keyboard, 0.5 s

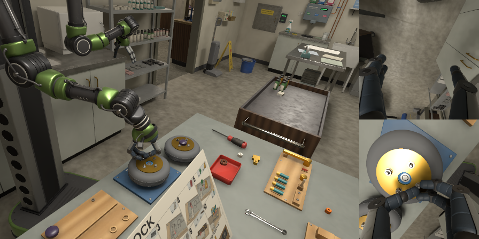R -67 574 671, -1 100 1, -100 -1 -1, 0, tips 0 -8 128, 12 10 132, -12 1 127. L -309 454 1500, 7 99 12, -92 1 40, 126, tips 0 75 145, 12 -74 147, -12 -74 147. Base. Camera 648, 6 50 86, 99 -12 0

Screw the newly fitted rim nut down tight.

R> r1 thumb 0 -8 6 index 0 11 7 middle 0 1 2
